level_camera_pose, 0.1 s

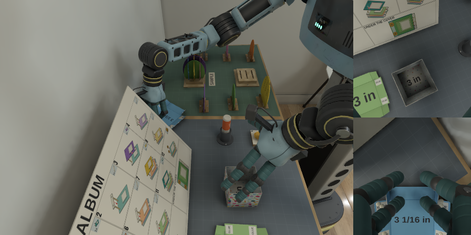R -134 551 554, -17 97 -20, -75 0 66, 18, tips 19 -17 131, 19 17 131, -19 18 131, -19 -18 131. L 110 428 292, -51 82 26, 46 0 89, 112, tips 19 94 113, 19 -93 114, -19 -93 114, -19 93 114. Base. Camera 600, -6 71 70, 100 8 0
R467638388483597480425500566018t500500500i500500500m500500500r500500500 L527607323449582526546500589112t500500500i500500500m500500500r500500500 B500500500

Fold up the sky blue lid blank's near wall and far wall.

R467637388483597480425500566018t500500501
